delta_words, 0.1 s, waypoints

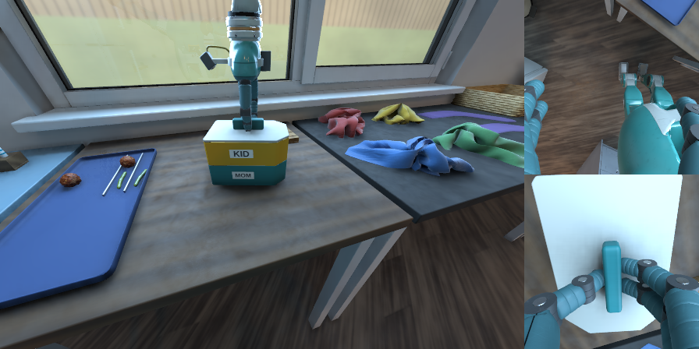R -31 134 389, -1 100 3, 1 -3 100, 10, tips 0 -13 144, 12 14 146, -12 14 146. L -303 -156 -126, 0 100 0, 70 0 72, 126, tips 0 75 145, 12 -74 147, -12 -74 147. Base. Head -46 36. Camera 267, 0 58 81, 100 0 0

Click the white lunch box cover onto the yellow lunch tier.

R up 1 tipaway 0 close 10t500523488i500479490m500480492 L up 1 tipaway 0 B500500500 E502500
